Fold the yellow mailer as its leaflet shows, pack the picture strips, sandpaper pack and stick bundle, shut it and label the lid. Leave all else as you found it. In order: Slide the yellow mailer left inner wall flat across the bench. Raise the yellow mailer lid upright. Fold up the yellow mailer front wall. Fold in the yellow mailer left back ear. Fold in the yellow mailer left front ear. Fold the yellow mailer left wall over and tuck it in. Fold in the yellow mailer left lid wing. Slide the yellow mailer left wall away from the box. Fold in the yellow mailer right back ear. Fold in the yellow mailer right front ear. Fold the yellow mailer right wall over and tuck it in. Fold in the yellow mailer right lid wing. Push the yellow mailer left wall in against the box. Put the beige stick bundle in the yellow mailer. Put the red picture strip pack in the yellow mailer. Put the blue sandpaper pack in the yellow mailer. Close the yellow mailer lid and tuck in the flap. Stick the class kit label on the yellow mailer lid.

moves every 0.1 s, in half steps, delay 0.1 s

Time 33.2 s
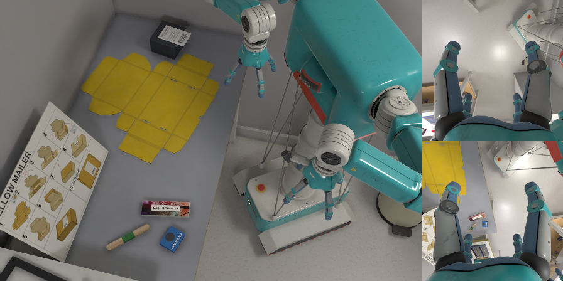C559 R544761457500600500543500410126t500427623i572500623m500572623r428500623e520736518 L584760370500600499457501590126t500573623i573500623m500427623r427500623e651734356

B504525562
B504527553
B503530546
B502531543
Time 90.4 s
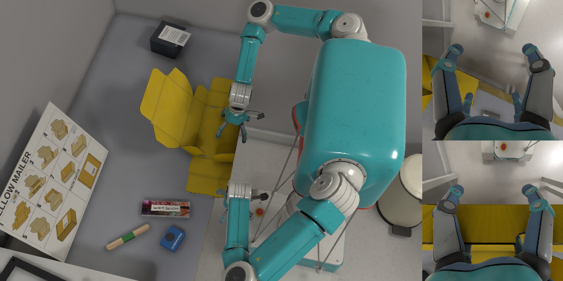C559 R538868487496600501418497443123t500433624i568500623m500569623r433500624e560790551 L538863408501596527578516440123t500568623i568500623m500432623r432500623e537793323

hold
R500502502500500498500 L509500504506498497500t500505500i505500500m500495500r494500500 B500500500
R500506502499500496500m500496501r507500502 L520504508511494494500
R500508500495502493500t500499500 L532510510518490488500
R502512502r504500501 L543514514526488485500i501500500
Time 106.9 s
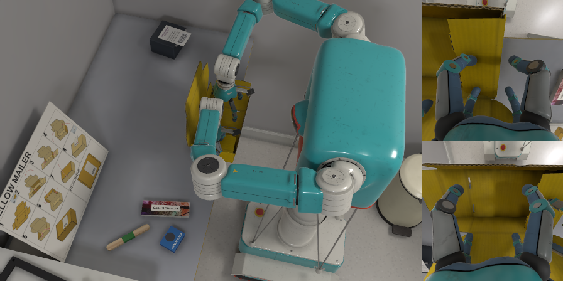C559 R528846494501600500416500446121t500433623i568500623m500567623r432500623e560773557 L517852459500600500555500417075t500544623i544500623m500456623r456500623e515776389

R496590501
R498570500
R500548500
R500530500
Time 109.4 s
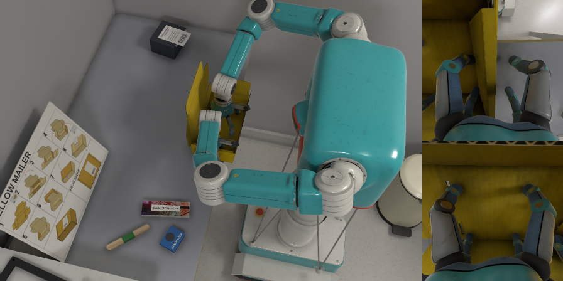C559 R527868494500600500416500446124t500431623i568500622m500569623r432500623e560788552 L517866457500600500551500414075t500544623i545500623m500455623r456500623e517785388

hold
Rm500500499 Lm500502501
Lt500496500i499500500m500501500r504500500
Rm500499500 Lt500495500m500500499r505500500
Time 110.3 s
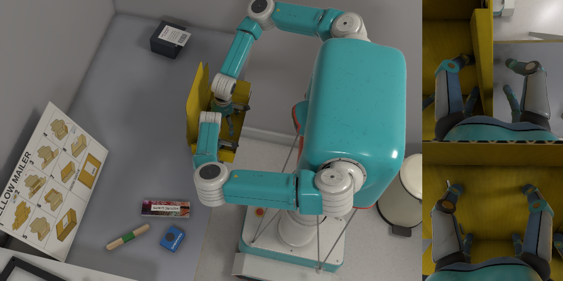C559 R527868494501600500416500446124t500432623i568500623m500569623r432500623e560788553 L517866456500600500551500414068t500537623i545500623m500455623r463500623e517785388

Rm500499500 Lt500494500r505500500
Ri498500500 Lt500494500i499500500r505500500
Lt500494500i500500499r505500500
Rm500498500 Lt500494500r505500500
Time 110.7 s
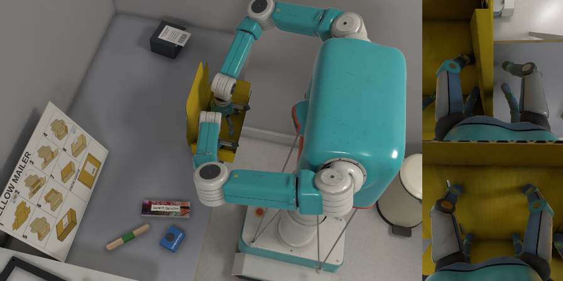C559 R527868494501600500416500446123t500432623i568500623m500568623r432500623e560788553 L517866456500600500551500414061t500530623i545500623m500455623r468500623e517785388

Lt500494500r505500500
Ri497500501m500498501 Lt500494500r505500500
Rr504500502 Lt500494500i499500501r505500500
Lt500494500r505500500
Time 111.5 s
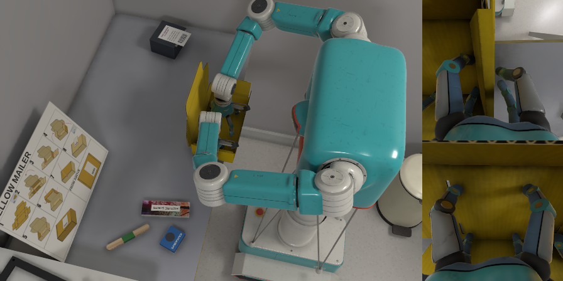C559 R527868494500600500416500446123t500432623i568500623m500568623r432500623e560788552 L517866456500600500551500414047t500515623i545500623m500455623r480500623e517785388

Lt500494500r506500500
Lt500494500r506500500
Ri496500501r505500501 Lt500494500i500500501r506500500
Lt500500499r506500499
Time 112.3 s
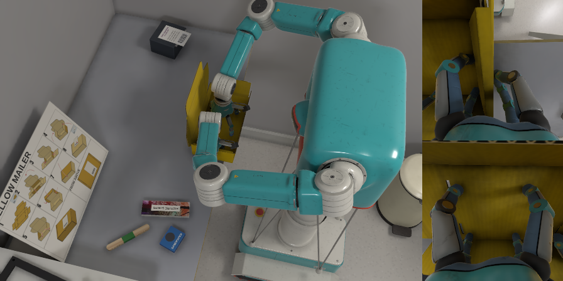C559 R527868494501600500416500446122t500432623i568500623m500568623r432500623e560788552 L517866456500600500551500414041t500509623i547500623m500455623r491500624e517785388

Lt500488493i481500497m500519497r517500488
Lt500478485i464500490m500536490r530500475
Lt500479485i465500489m500535489r530500475
Lt500482487i475500492m500526492r528500477
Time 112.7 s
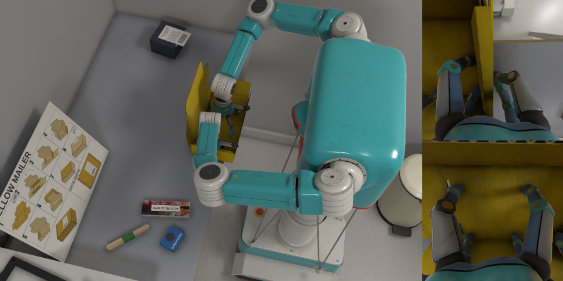C559 R527868494501600500416500446122t500432623i568500623m500568623r432500623e560788552 L516866456500600500551500414031t500506622i538500623m500462622r494500622e517785388

Li486500496m500516495r526500479
L500496502t500483488i495500499m500507498
hold
Lt500478487i490500496m499512495r532500478
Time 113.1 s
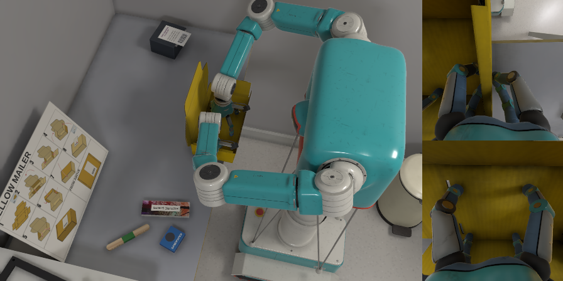C559 R527868494501600500416500446122t500432623i568500623m500568623r432500623e560788552 L516866456500600500551500414013t500505621i521500619m500479619r495500622e517785388

Lm499512495
Lm499512495r534500478
Lt500482488i491500496m499511495r528500481
Ri495500502m500497501 Lt500494496i497500499m500504498r510500494
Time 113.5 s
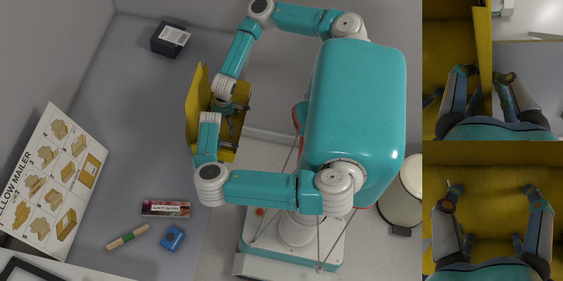C559 R527868494501600500416500446122t500432623i568500623m500568623r432500623e560788553 L517866456500600500551500414012t500505623i521500619m500479619r495500625e517785388

Lt500501499i501500500m500499500r499500498
Lt500502499i502500500m500498500r498500498
Ri495500501 Lt500503499i503500500m500497500r497500498
Lt500503499i504500500m500496500r497500499
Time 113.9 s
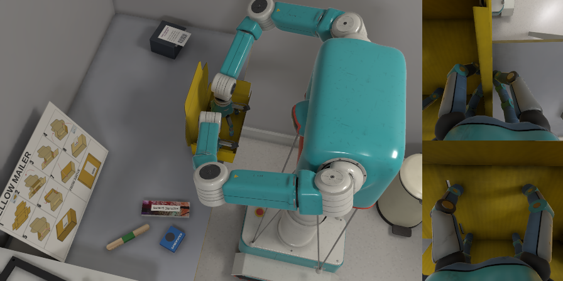C559 R527868494501600500416500446122t500432623i568500623m500568623r432500623e560788553 L517866456500600500551500414016t500507623i522500619m500478619r492500625e517785388

Rr506500502 Lt500515500i512500502m500487502r485500499
Lt500516500i511500503m500488503r483500499
Lt500511501i507500503m500492503r488500500
Li501500502m500499502
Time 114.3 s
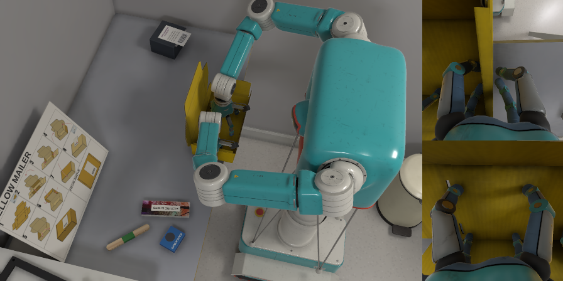C559 R527868494500600500416500446122t500432623i568500623m500568623r432500623e560788552 L517866456500600500551500414038t500520623i531500621m500468621r482500623e517785388

Li497500501m500503501r499500500
Li495500501m500505501
Li494500500m500506500
Li493500500m500507500
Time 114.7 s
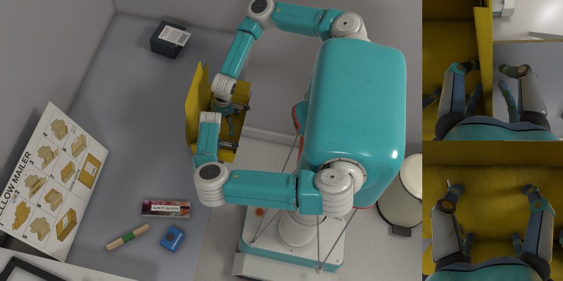C559 R527868494500600500416500446122t500432623i568500623m500568623r432500623e560788552 L517866456500600500551500414041t500524623i531500623m500469623r477500623e517785388

Ri494500502 Li493500500m500507500
hold
L500496500t500505500i503500500m500498500r495500500
L500486502i505500500m500496500r494500500
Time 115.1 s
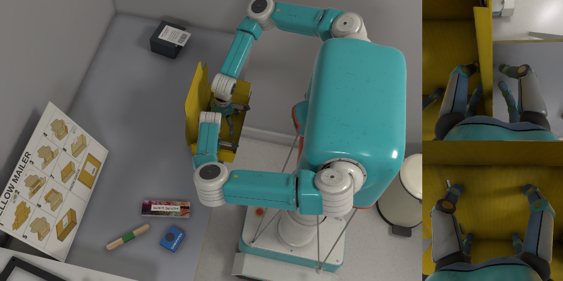C559 R527868494500600500416500446122t500432623i568500623m500568623r432500623e560788552 L517866456500600500551500414035t500524624i524500623m500476623r477500623e517785388

Rt500506501m500496501 L498472502t500505500
L501454504
L501440506
L501440506m500499500e492462500
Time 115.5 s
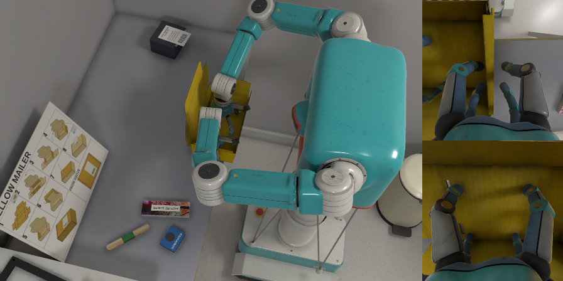C559 R527868494500600500416500446122t500432623i568500623m500568623r432500623e560788552 L517859457500600500551500414044t500529624i529500623m500472623r471500623e516782387

L500450502e493468495
L497466494e494478491
Rt500506502m500497501 L495480485
L494490479
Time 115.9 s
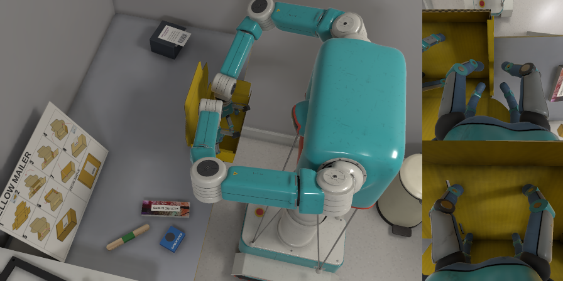C559 R527868494500600500416500446122t500432623i568500623m500568623r432500623e560788553 L516849456500600500551500414045t500530624i529500623m500471623r471500623e514774385

L496494478
L495500487
Ri493500502 L497508494
L498512500
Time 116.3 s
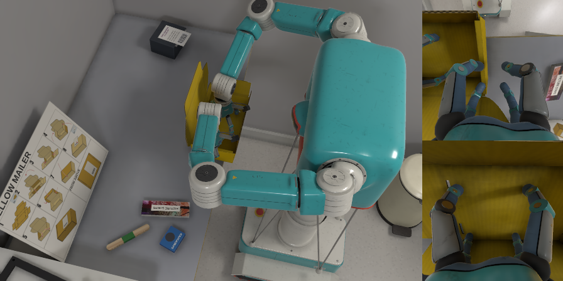C559 R527868494500600500416500446122t500432623i568500623m500568623r432500623e560788553 L516849452500600500551500414045t500530624i529500623m500471623r471500623e513774382

L500514500
L500514500
L500518500
L500522500
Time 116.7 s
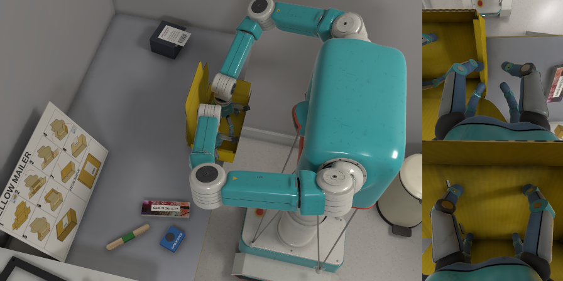C559 R527868494500600500416500446122t500432623i568500623m500568623r432500623e560788552 L515851453500600501551501414045t500530624i529500623m500471623r471500623e514775382

L500526498
hold
L499524496i501500502
Rr507500502 Lm500498502
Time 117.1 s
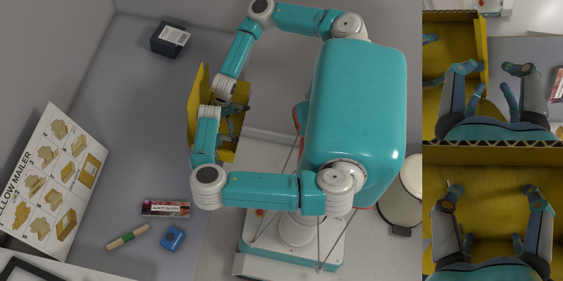C559 R527868494500600500416500446122t500432623i568500623m500568623r432500623e560788552 L515851453500600502551502414044t500530624i529500622m500472622r471500623e514776382

Li501500503
hold
Lt500504500i506500503m500493503r495500500
L496522491500506500500t500512500i517500503m500482502r487500500
L493518485506512501500t500520500i529500502m500470501r480500500
L487514476511518504500i532500501m500466500r483500500
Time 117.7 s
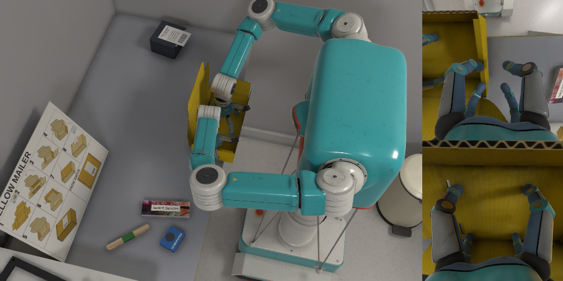C559 R527868494500600500416500446122t500432623i568500623m500568623r432500623e560788552 L515851453501600504549503413049t500534624i530500622m500471622r467500623e514776381

L487510472515526505500i532500499m500470498
L490506469519530505500i527500498m500496499
L489500472521530504500i518500497m500507500
Ri492500502 L483490477521530504500i502500500m500511501
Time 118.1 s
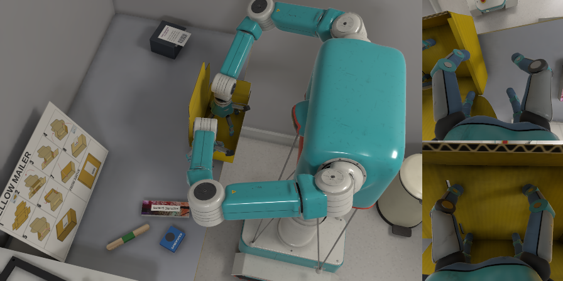C559 R527868494500600500416500446122t500432623i568500623m500568623r432500623e560788553 L512852447500598519531518407096t500550624i564500622m500441622r450500623e514777365

L483488477521528504500i488500502e507492440
L483488475523528504500i485500502
L483488475523530502500i487500501
L483488477523528502500
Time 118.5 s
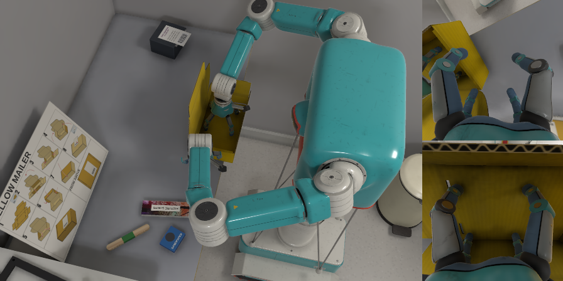C559 R527868494500600500416500446122t500432623i568500623m500568623r432500623e560788552 L509850443502594533513532406088t500550624i557500623m500449623r450500623e515776356

Rm500498501 L483488477523528504500
L483488477523528504500
L479490477521528502500
L474492480519524503500
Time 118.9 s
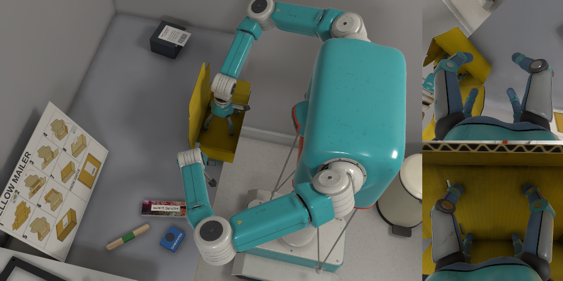C559 R527868494500600500416500446122t500432623i568500623m500568623r432500623e560788552 L505847438508587548492548413087t500550624i550500623m500449623r450500623e519777345

L467494486515518503500
L454496494509510502500
L445500500504504499500
L452502507502502500500
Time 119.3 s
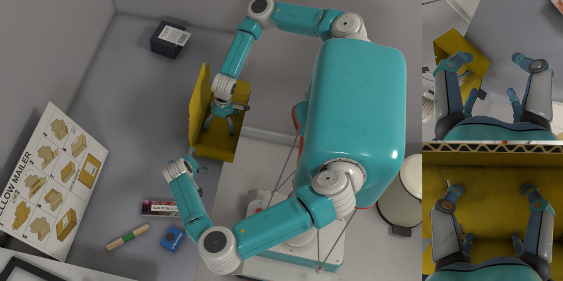C559 R527868494500600500416500446122t500432623i568500623m500568623r432500623e560788553 L498846435513582555480557420087t500550624i550500623m500449623r450500623e521781341

L470502512
L490500524
L504500534e489498529
Rt500505502 L520500529e493492516
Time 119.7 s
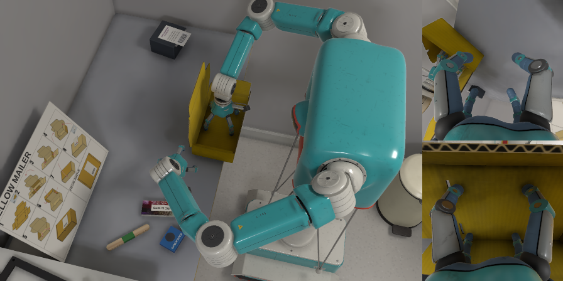C559 R527868494500600500416500446122t500432623i568500623m500568623r432500623e560788553 L491846437514582556480558421087t500550624i550500623m500449623r450500623e519783346

L532498518
L549498513
L558498518
L554498527
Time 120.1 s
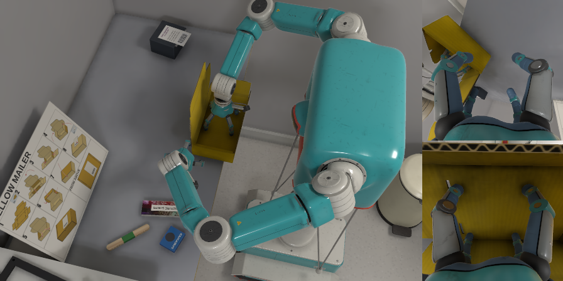C559 R527868494500600500416500446122t500432624i568500623m500568623r433500623e560788552 L498846442514582556480558421087t500550624i550500623m500450623r450500623e519781348

L540496539
Rt500505501 L520494553m500495500
L504494562m500492500
L482496565m500491500
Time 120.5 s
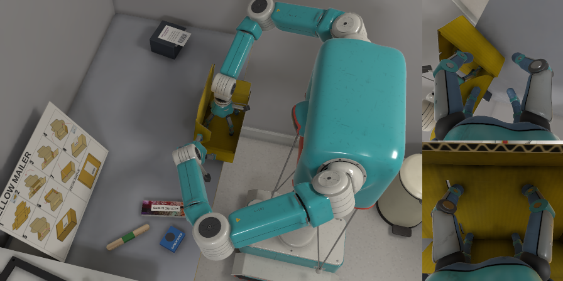C559 R527868494500600500416500446122t500432624i567500623m500567623r433500623e560788553 L506846450514581556480558421081t500550624i550500623m500456623r450500623e517781352

L465498562m500489500
L462502546m500489500
Rm500499500 L469502528
L482500512m500494499
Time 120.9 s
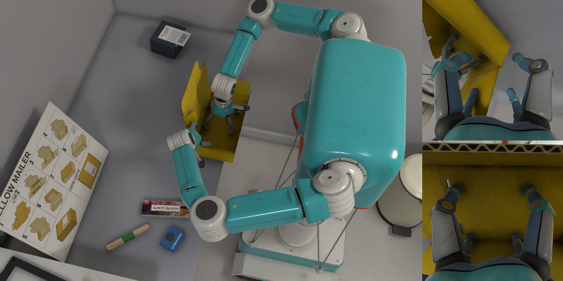C559 R527868494500600500416500446122t500432623i567500623m500567623r433500623e560788552 L500846462514582556480558421089t500550624i550500623m500448623r450500623e515784365

L491500504e498494509
Rr506500501 L494500503
L494498503m500497500
Ri493500503 Lm500498500
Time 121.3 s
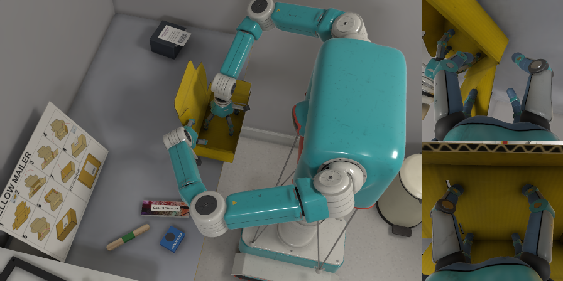C559 R527868494500600500416500446122t500432623i567500623m500568623r433500623e560788552 L499846463514582556479558421090t500550624i550500623m500447623r450500623e515783366

hold
Rt500506501r506500502 Lm500499500
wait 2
L494500503m500500501
Ri494500501 L494498501
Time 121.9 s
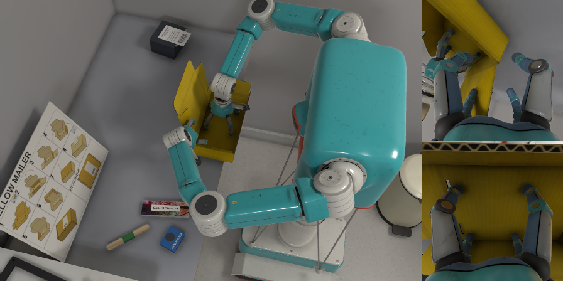C559 R527868494501600499416500446121t500433623i567500624m500567623r432500623e560788553 L499846463514582556479558421089t500550624i550500623m500448623r450500623e515783366

Rt500504500 L504498491
Rt500504501 L516498477
L527496460m500501500
R504514501 L531496449m500502500
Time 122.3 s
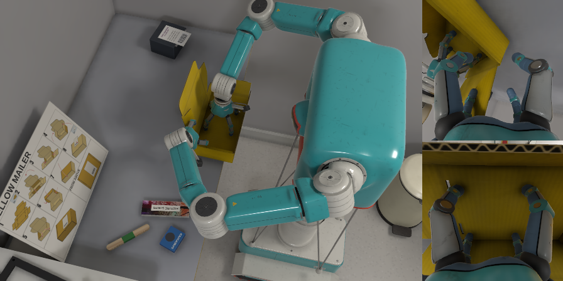C559 R527868494500600500416500446121t500433623i567500623m500567623r432500623e560788553 L501846461514582556479558421090t500550624i550500623m500447624r450500623e515783363

R504508501t500503501 L521496447
R504498501 L506498448m500502500
R504490501m500500501r506500502 L496498456
R502482502t500505500i494500500m500495500r507500501e499484506 L493496463498498500500t500497500i496500500m500503500r504500500
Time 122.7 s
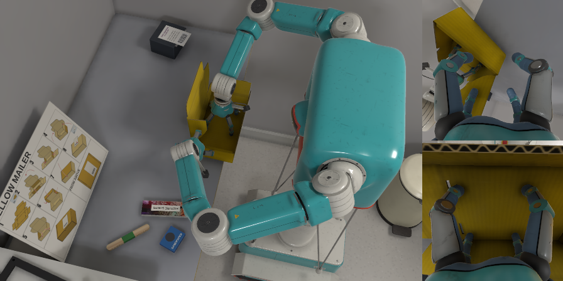C559 R527868494501600500416500446120t500434623i566500624m500567623r433500623e560787553 L505845450514582556480558421088t500550624i550500623m500449624r450500623e517781352

R504474501t500503500i497500499r503500499 L503498473494494501500t500489500i488500500m500511500r512500500
R507468503 L517500481490488502500i488500500
R509452504498502498500t500501500i499500499m500496500r501500499 L532500484484480503500t500491500i490500500m500511500r510500500e495468495
R514436508t500503501i494500501m500493502r506500501 L542498486480474502500m500505500
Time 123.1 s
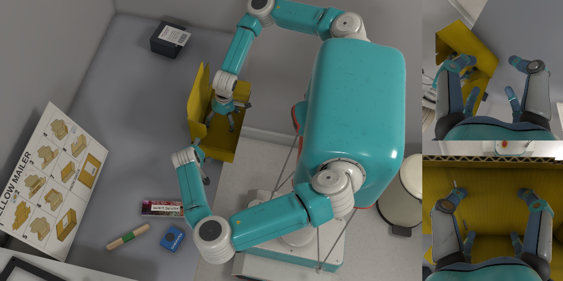C559 R528862495501600499415500447110t500439624i560500624m500562623r439500624e561782555 L506846443510585552485553417069t500541624i540500623m500458624r460500623e518777347

R522436508t500514501i478500500m500477501r522500501 L546496493478470502500i498500500r502500500
R527442505t500501500i497500500m500497500r503500500 L545496504478468502500t500493498i491500498m500509498r509500498
R539448503500498500500t500497499i507500499m500505499r494500499 L543494514480468500500t500498500i499500500m500502500r501500500
R547454499502496500500m500511498 L541496521479468498500
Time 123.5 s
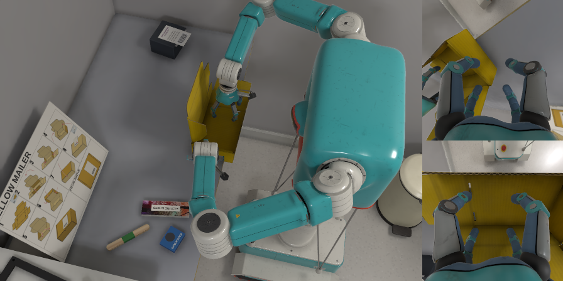C559 R533849496501600499415500447092t500445624i549500624m500550625r450500624e563775560 L515845442499592539504539408056t500535623i534500623m500465623r466500623e516773353

R538466499502496502500t500497499 L537496524479470498500
R526478499m500503499 L535496524479470498500t500501500m500499500
R514488501 L531500527479468498500
L526504528479468496500
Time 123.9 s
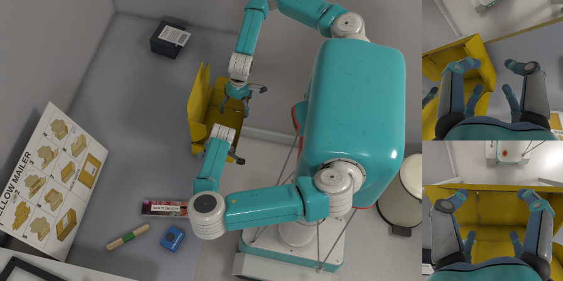C559 R540843496500600500416500445105t500440623i560500623m500559623r441500624e564773562 L522845446494597525523526406059t500536624i536500623m500464624r464500623e514773363

L520508529479470496500
L515508528479472496500
L512510522483478497500
L509514515489484498500
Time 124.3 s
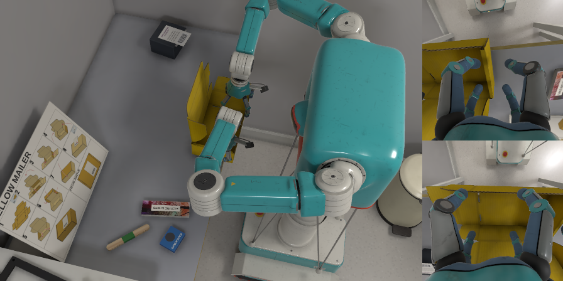C559 R540842497500600500416500445106t500440623i560500623m500559623r441500623e564773563 L526847452493599507544510411059t500536623i536500623m500464623r464500623e513775379

L503526507
L498538502
L496540501500500500500
L498532500
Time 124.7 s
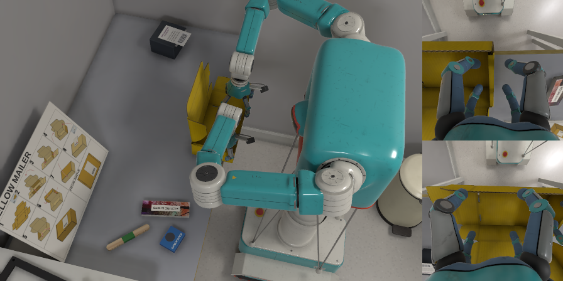C559 R540842497500600500416500445106t500440623i560500623m500559623r441500623e564773563 L527853454494600502551505414059t500536623i536500623m500464623r464500623e515779384

L500518500
L500504500
hold
Lt500495500i496500500m500505500r505500500
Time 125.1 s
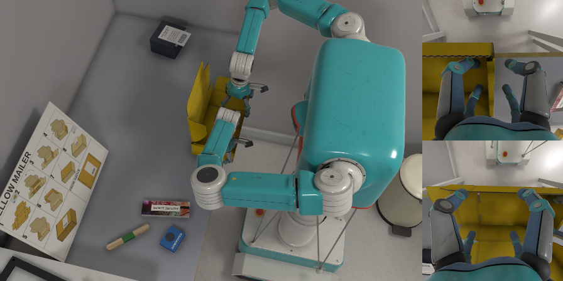C559 R540842497500600500416500445106t500440623i560500623m500559623r441500623e564773563 L526858454494600502551505414059t500536623i536500623m500464623r464500623e515782385

Li495500500
Lt500495500i495500500m500505500r505500500
Lt500495500i495500500m500506500r505500500
Lt500495500i495500500m500505500r505500500
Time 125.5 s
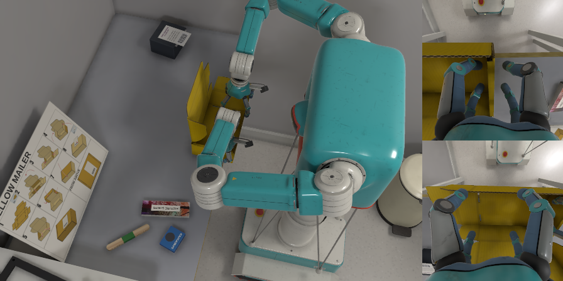C559 R540843497500600500416500445106t500440623i560500623m500559623r441500623e564773563 L526858454494600502551505414049t500531623i531500623m500469623r469500623e515782385

Lt500495500i495500500m500506500r505500500
Lt500495500i495500500m500506500r505500500
Lt500495500i495500500m500506500r505500500
Lt500495500i495500500m500506500r505500500
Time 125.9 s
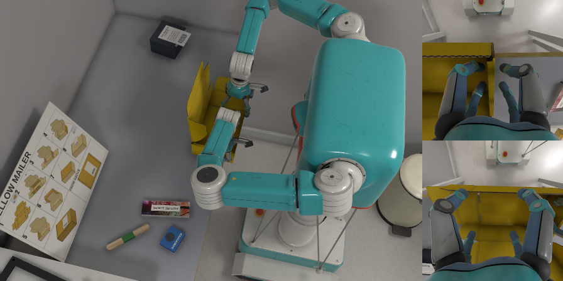C559 R540843497500600500416500445106t500440623i560500623m500559623r441500623e564773563 L526858454494600502551505414036t500525623i526500623m500475623r475500623e515782385

Lt500495500i495500500m500506500r506500500
Lt500495500i495500500m500506500r506500500
Lt500495500i495500500m500506500r506500500
Lt500495500i495500500m500506500r506500500
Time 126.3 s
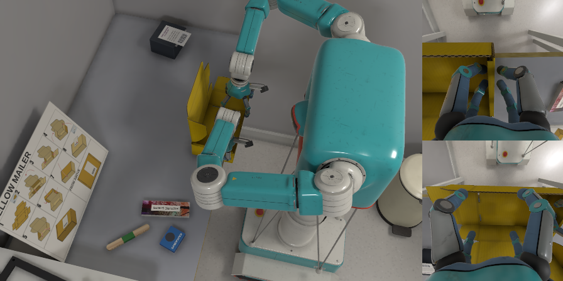C559 R540843497500600500416500445106t500440623i560500623m500559623r441500623e564773563 L526858454494600502551505414022t500518623i520500623m500482624r482500624e515782385

Lt500495500i495500500m500506500r506500500
Lt500495500i494500500m500507500r506500500
Lt500499500i494500500m500501499r501500500
Lt500498499i498500499m500505498r504500498
Lt500489494i487500492m500517490r516500491
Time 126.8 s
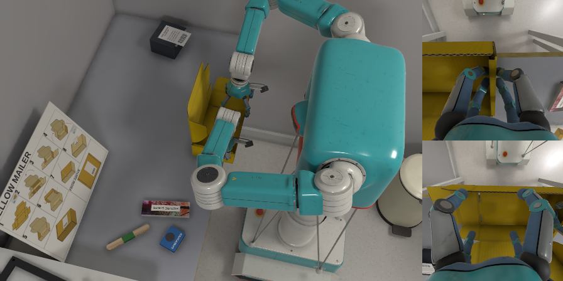C559 R540843497500600500416500445106t500440623i560500623m500559623r441500623e564773563 L526858454494600502551505414016t500515624i515500624m500485625r485500624e515782385

Lt500481489i476500484m500528482r527500483
Lt500477485i471500478m500532476r531500477
Lt500479486i472500480
hold
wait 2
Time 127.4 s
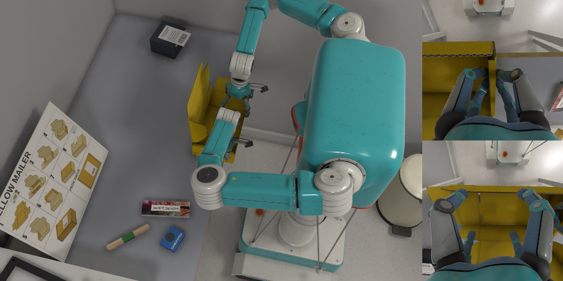C559 R540843497500600500416500445106t500440623i560500623m500559623r441500623e564773563 L526858454494600502551505414010t500511622i513500622m500488623r488500623e515782384

hold
L504496497
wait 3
L499498484
L496498468
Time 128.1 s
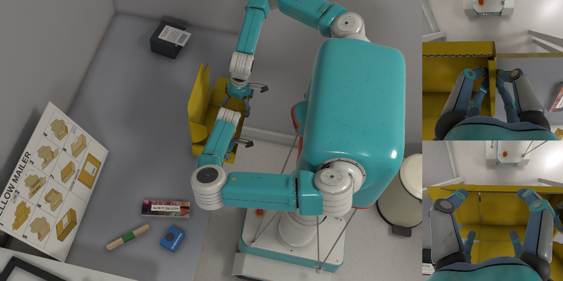C559 R540843497500600499416500445106t500440623i560500623m500559623r441500623e564773563 L527858454494600502551505414010t500511622i513500622m500488623r488500623e515782383

L491498453
L489498443500498500500e493484450
L491496439e495486442
L489496439e499492441
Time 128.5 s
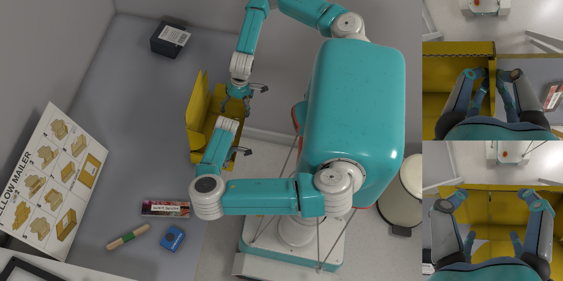C559 R540843497500600499416500445106t500440623i560500623m500559623r441500623e564773563 L525858445494600502551505414010t500511622i513500622m500488623r488500623e514780375

L488498437e501492443
L489498439e502486445
L491498439
L491496439
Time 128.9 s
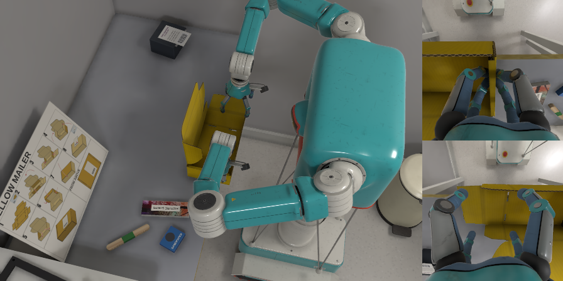C559 R540843497500600499416500445106t500440623i560500623m500559623r441500623e564773563 L522858431494600502552505414010t500511622i513500622m500488623r488500623e514778362

L491496439
L489498441
L491498451498498500500
L495496462t500485491i478500486m500525484r523500485
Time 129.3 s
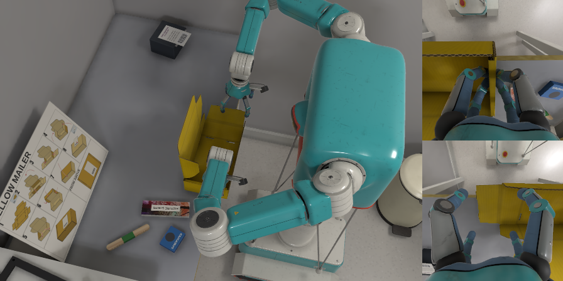C559 R540843497500600499416500445106t500440623i560500623m500559623r441500623e564773563 L519858418494600502552505414010t500511622i513500622m500488623r488500623e517775349

L498496480t500495497i492500496m500509496r509500496
L501498494t500501500i501500500m500499500r499500500
L500498500500500500500t500502500i502500500m500498500r498500500
Lt500503500i503500500m500497500r497500500
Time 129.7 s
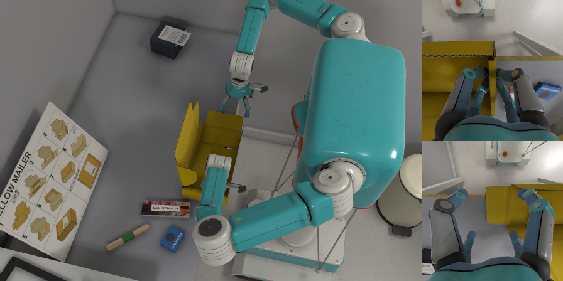C559 R540843497500600500416500445106t500440623i560500623m500559623r441500623e564773563 L519858413494600502552505415014t500513623i514500623m500486624r486500623e518774345

Lt500503499i504500499m500496499r496500499
Lt500512500i513500500m500487499r488500499
Lt500513500m500487499r488500500
Lt500508500i507500501m500491500r492500500
